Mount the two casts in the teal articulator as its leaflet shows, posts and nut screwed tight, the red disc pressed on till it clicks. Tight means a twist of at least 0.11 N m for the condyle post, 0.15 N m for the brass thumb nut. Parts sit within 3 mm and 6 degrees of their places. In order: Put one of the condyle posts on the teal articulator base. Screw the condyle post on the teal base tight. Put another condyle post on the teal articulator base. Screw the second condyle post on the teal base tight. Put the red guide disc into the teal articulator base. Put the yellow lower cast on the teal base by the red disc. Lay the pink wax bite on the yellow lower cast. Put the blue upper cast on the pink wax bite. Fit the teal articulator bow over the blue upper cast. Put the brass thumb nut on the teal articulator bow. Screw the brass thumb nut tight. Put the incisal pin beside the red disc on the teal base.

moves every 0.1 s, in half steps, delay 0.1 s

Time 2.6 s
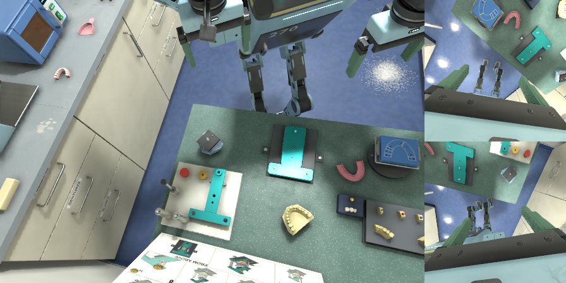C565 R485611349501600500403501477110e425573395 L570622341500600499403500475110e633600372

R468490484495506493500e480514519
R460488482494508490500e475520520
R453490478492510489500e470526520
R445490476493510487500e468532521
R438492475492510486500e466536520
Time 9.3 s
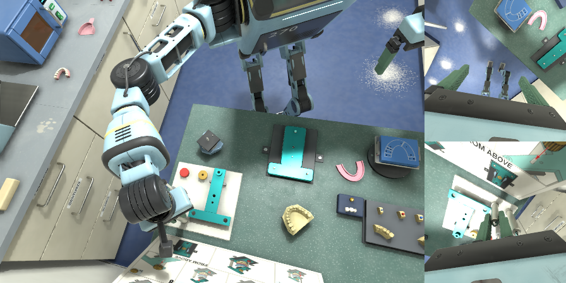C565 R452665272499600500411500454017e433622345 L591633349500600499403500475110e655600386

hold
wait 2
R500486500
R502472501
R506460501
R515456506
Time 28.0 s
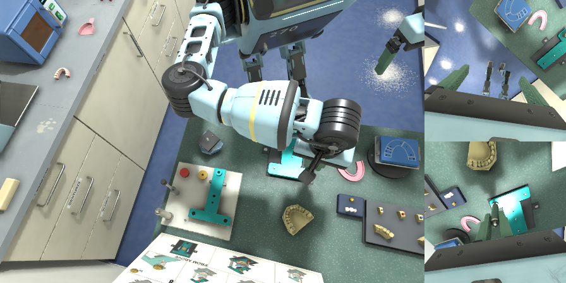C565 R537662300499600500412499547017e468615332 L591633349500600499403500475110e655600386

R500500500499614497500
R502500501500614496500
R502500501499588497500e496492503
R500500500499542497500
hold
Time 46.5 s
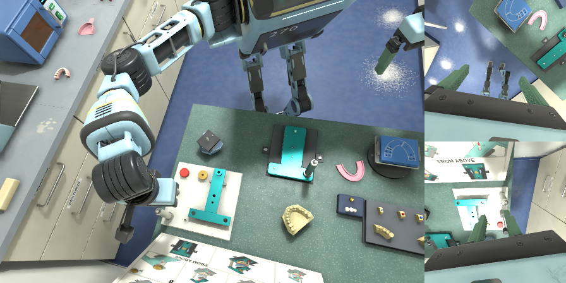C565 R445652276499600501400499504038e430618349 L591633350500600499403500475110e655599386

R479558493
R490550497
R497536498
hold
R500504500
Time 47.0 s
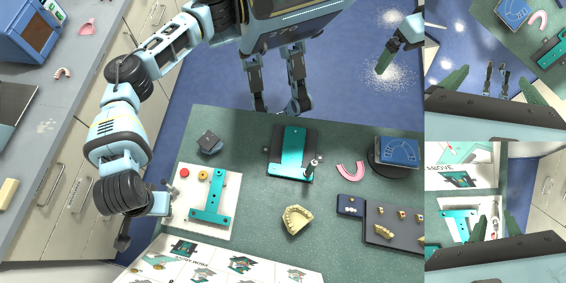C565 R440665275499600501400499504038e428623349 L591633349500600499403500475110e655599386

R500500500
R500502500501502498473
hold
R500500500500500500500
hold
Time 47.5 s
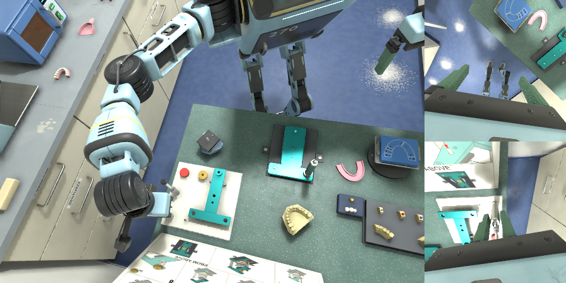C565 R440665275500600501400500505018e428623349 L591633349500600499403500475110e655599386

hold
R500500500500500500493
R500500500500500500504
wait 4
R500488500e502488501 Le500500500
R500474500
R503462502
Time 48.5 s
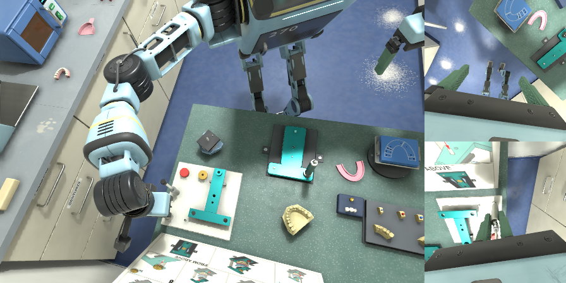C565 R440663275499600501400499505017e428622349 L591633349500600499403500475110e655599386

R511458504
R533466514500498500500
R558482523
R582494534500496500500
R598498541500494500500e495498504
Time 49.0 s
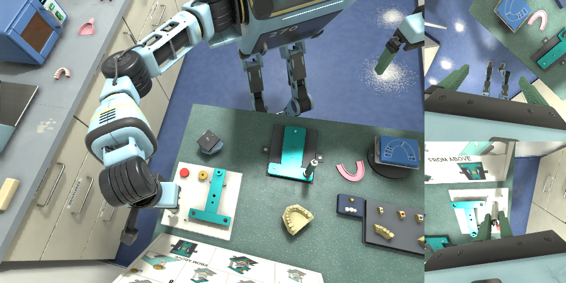C565 R449656278499600501400499504017e428619350 L591633349500600499403500475110e655599386

R604500544500492500500e504492497
R606500543501492498500
R606502543501492498500
R608498544501492498500
R608500544501492498500e530492480
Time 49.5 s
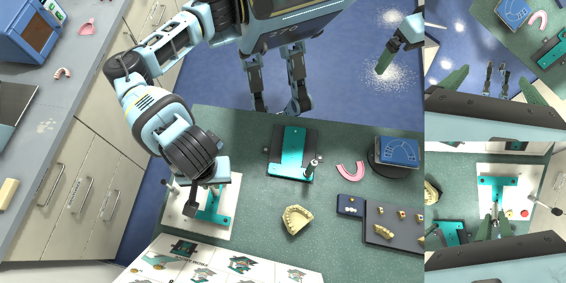C565 R480656291499600500400499496017e431618347 L591633349500600499403500475110e655599386

R608500544501492498500e536490476
R606500543500494500500e541488475
R602500543500494500500e547488473
R593502538500494500500e549490474
R578504532e541494479
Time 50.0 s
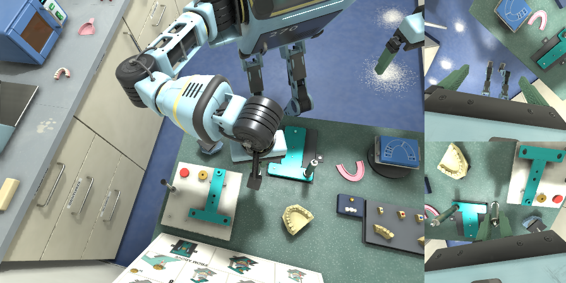C565 R505656302499600500400499490017e440616342 L591633349500600499403500475110e655599386

R550510521501498498500
R525514512
R510510503
hold
R500500500
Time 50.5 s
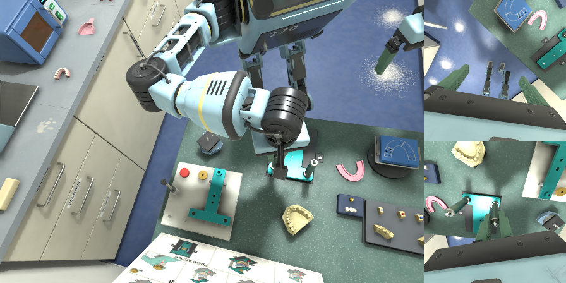C565 R515658306499600500401499489017e447616339 L591633349500600499403500475110e655599386

hold
hold
R500504500
R500508500
R500510500
R500508500502500501500
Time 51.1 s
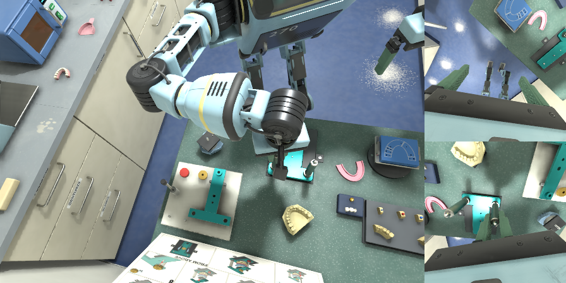C565 R515660306499600500401499489017e447617338 L591633349500600499403500475110e655599386

R500506500
R500506500
R500508500
R500508500
R500508500
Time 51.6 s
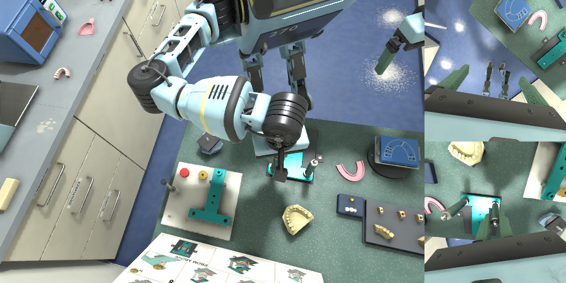C565 R515662306499600501401499489017e447617338 L591633349500600499403500475110e655599386

R500508500
hold
R500500500
hold
hold
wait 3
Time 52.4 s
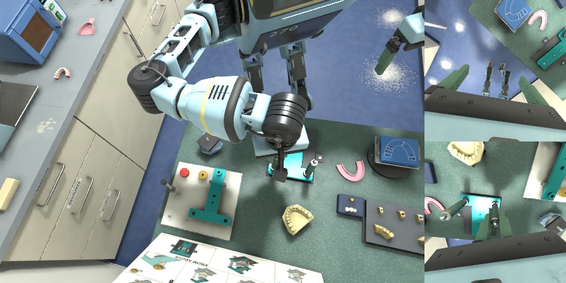C565 R515662306499600501401499489017e447618338 L591633349500600499403500475110e655599386

R500502500500546500500
R500502500500592500500
R500504500501610498500e495490504
R500504500501610498500
R500504500501610498500
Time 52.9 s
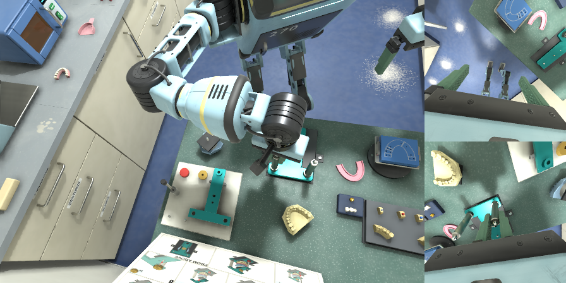C565 R515662306500600501419499559017e446616339 L591633350500600499403500475110e655599386

R499504502501610498500
R499504502501610498500e495492504
R499504502501604498500
R499504502501566498500
R499504502501524498500
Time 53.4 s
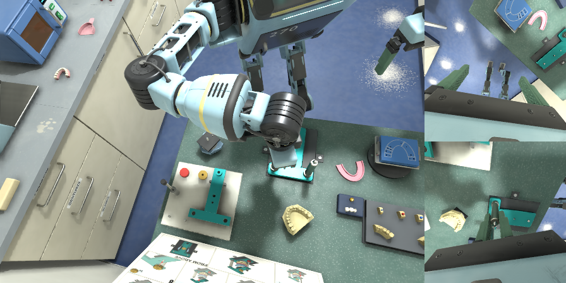C565 R516662306501600500495500600017e446615339 L591633349500600499403500475110e655599386

hold
hold
R500500500500500500500
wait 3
R500500500500500500511
hold
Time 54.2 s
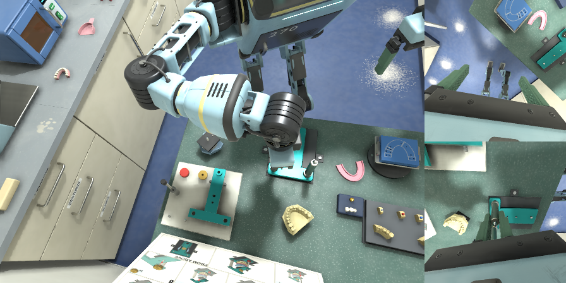C565 R516662306501600500497500600017e446615339 L591633349500600499403500475110e655599386

hold
hold
R500500500500496500500
R499500502500464500500
R496500503500424500500
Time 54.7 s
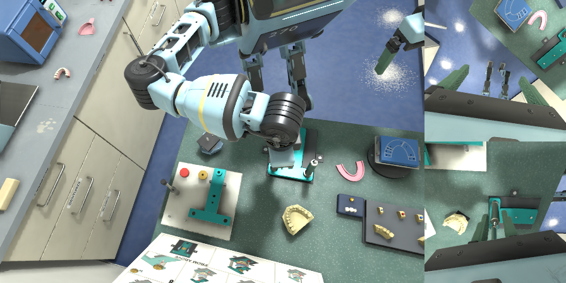C565 R516662306501600500493500600028e446615339 L591633349500600499403500475110e655599386

R497500501499400502500
R498500499499390502500e504504497
R500500500501386503500
R500498500501386503500
R500500500499386502500e504504497
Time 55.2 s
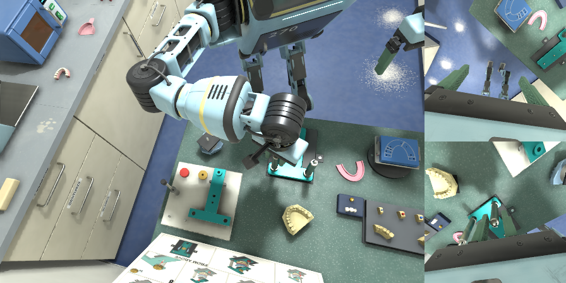C565 R515662306499600501409498542028e447617338 L591633350500600499403500475110e655600386

R499500497500386500500
R498500499500386500500
R500500500501386503500e504504497
R500500500501386503500
R501500498499386502500
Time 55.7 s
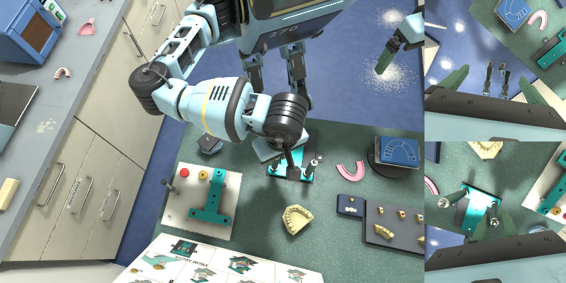C565 R515661306497600501413498450028e447619338 L591633349500600499403500475110e655599386

R499502497500388500500e500504500
R498500499502388501500
R500498500501386503500
R502500501499386502500
R501500498500386500500e498504499
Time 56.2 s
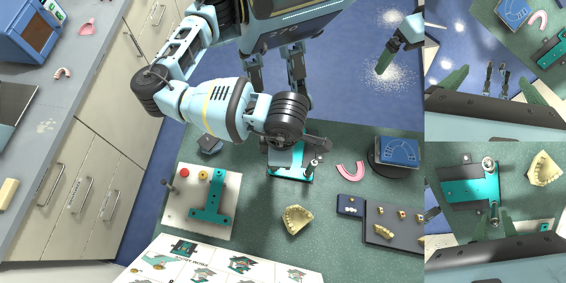C565 R515661305497600499500499400028e448620337 L591633350500600499403500475110e655599386

R500500500502386501500
R500500500502386501500
R500500500500386500500e497502501
R500500500500386500500
R500498500500386500500
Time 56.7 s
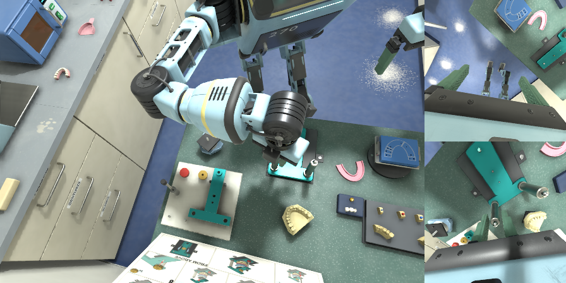C565 R515661305499600498587500451028e447622337 L591633349500600499403500475110e655599386

R500502500502386501500
R500500500500386500500e497504501
R502500501500386500500
R500498500500388500481
R500502500499416502500
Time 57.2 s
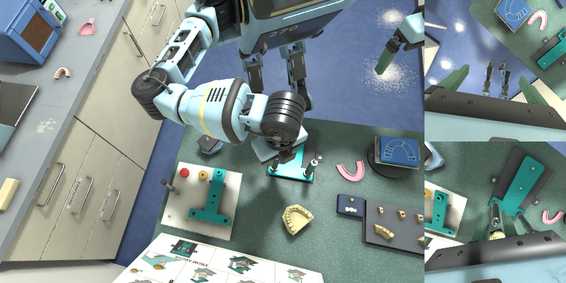C565 R515661305500600499586500552028e447624337 L591633350500600499403500475110e655599386

R500502500500460500500
hold
hold
R498502499500530500500e496492503
R498502499500576500500
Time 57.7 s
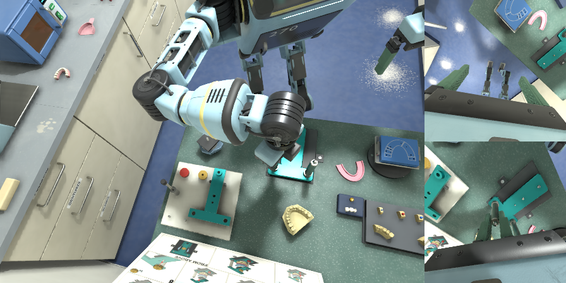C565 R515661305500600499569500572017e447625337 L591633350500600499403500475110e655599386

R498502499502606501500
R498502499503614499500e500496500
R500502500501614498500
R500502500501614498500e496492503
R500502500501614498500
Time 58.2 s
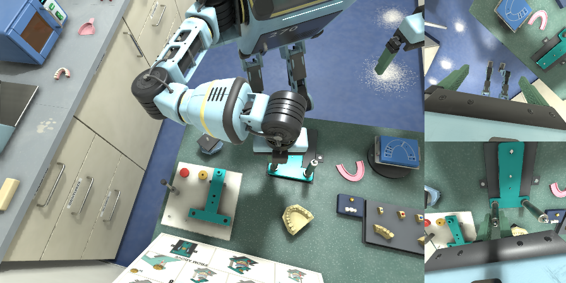C565 R515661305499600499596501473017e447623337 L591633350500600499403500475110e655600386

R500502500502614497500
R500502500502614497500e494496503
R500502500502614497500
R500502500502614497500
R500502500499614497500e495494502
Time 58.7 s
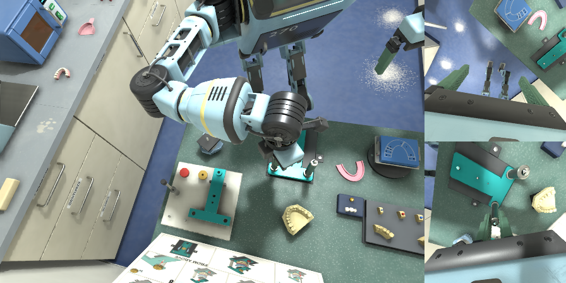C565 R515661306499600500534500406017e447621337 L591633350500600499403500475110e655599386

R500502500499614497500
R500502500499614497500
R500502500499614497500e496492503 Le498500499
R500502500499614497500
R500502500499614497500
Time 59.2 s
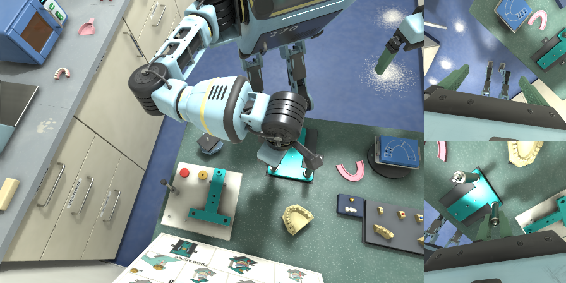C565 R515661306499600500427499432017e447619338 L591633350500600499403500475110e655599386

R500502500501614498500e495492504
R500502500501614498500
R500502500499614497500
R500502500499614497500e499492502
R500502500501614498500
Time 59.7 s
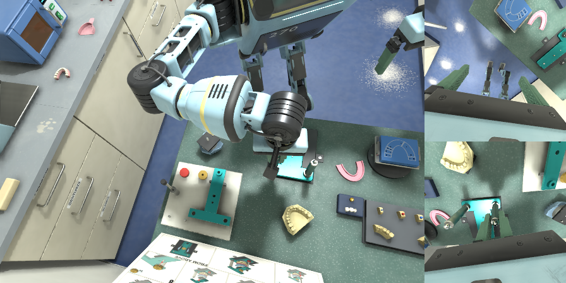C565 R515661306499600500402499520017e447618338 L591633350500600499403500475110e655600386

R500502500501614498500
R500502500499612497500e495492504
R499502502499614497500
R499502502499614497500
R499502502499584497500e496496503
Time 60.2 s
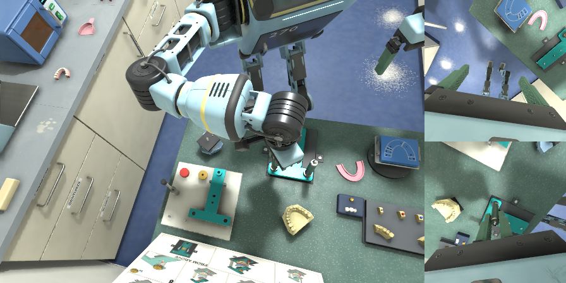C565 R515662306499600500469500595017e447615339 L591633349500600499403500475110e655600386

R499502502499538497500
R499502502499510497500
hold
R500500500500500500500
hold
hold
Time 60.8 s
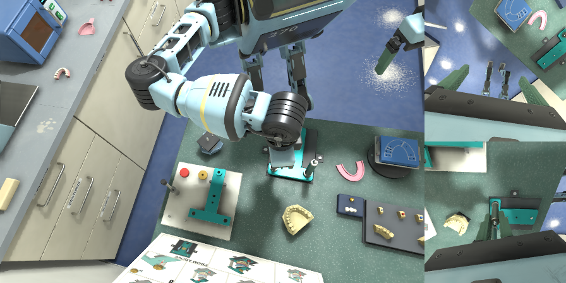C565 R515662306499600500497500600017e447615339 L591633349500600499403500475110e655600386

hold
hold
R500500500500500500511
hold
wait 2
R500500500500478500500
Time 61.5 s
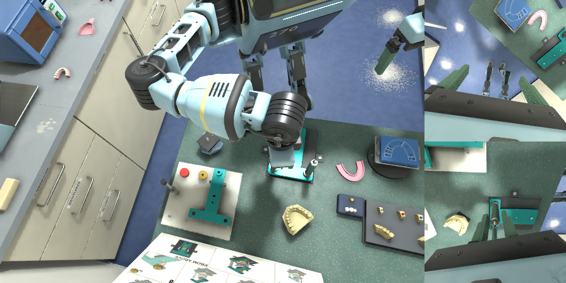C565 R515662306499600500497500600028e447615339 L591633349500600499403500475110e655600386

R499502502498436499500
R499502502498404499500
R500500500500390500500e501506498
R500500500499386502500
R500500500499386502500
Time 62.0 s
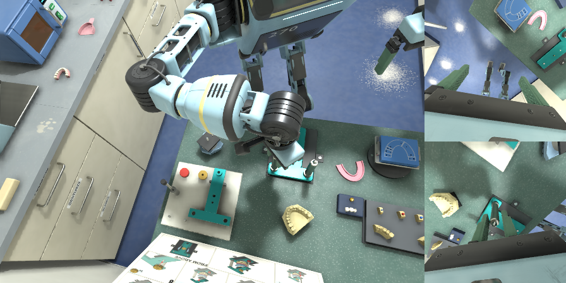C565 R515662306500600500432500573028e446617339 L591633349500600499403500475110e655600386

R500500500499386502500e501506498
R501500498499386502500
R500500500499386502500
R500502500500388500500e501508498
R498500499500386500500
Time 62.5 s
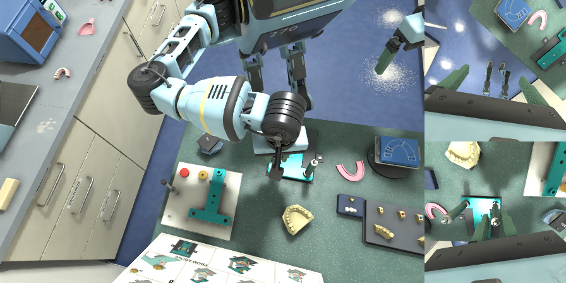C565 R515662306500600499401500486028e446619338 L591633350500600499403500475110e655599386

R498500499499386502500
R500500500499386502500e503504499
R502500501499386502500
R500500500497386501500
R500500500499386502500e498504499
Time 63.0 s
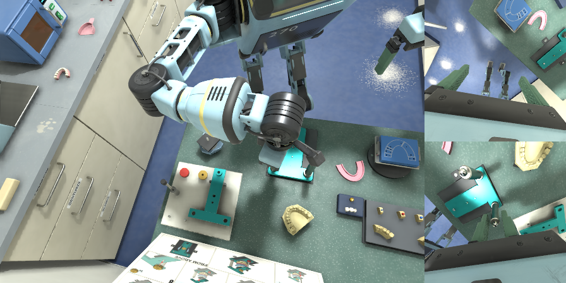C565 R515662306500600500463500407028e446621338 L591633349500600499403500475110e655599386

R498500499499386502500
R501500498500386500500
R500500500500386500500e504504497
R500500500499388502500
R500500500497388501500
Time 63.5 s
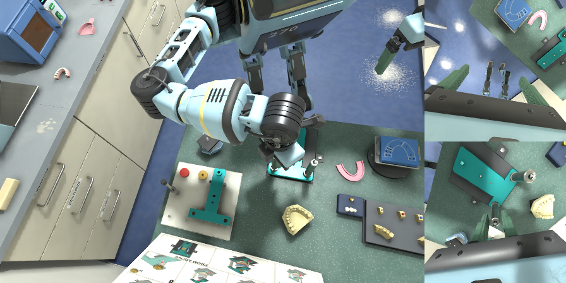C565 R515662306500600500563500422028e447623337 L591633349500600499403500475110e655600386

R500502500497386501500e497504501
R500500500499386502500
R500500500499386502500
R500500500500386500500e504506497
R501500498500386500500
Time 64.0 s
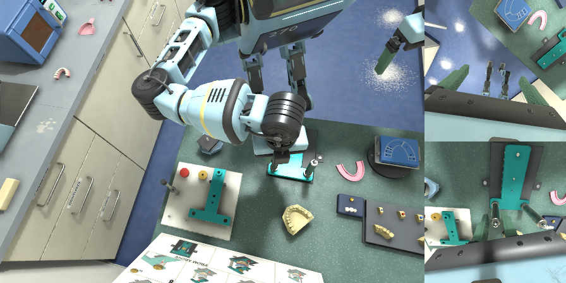C565 R515662306500600499596500527028e447624337 L591633349500600499403500475110e655600386

R500500500499404502481
R500500500499446502500
hold
hold
hold
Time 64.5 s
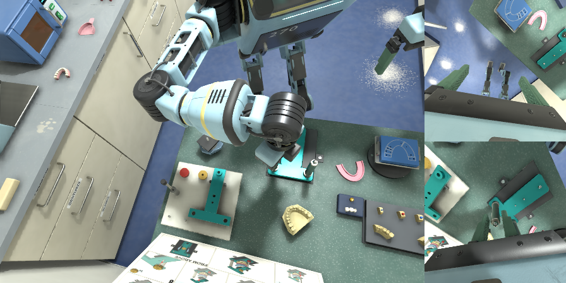C565 R515662305499600499568501574028e447625337 L591633349500600499403500475110e655600386

hold
hold
hold
R498500499500518500500e496492503
R498500499501562498500
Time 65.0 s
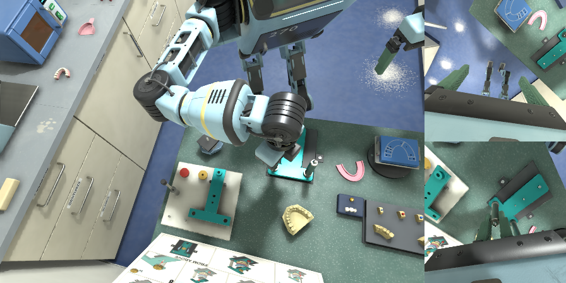C565 R515662305500600500569501572017e447625337 L591633350500600499403500475110e655599386

R498500499501598498500
R498500499501612498500e496492503
R500500500501614498500
R500500500501614498500
R500500500501614498500
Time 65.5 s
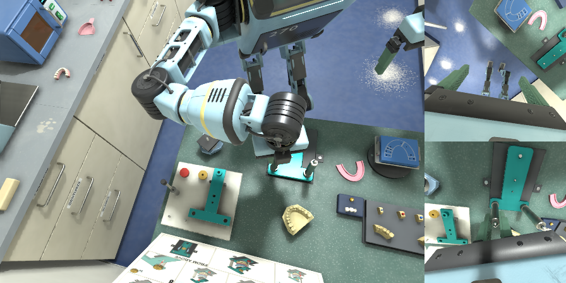C565 R515662305499600500600501500017e447623337 L591633350500600499403500475110e655599386

R500500500501614498500e496492503
R500500500501614498500
R500500500499614497500
R500500500500614496500e495494502
R500500500500614496500
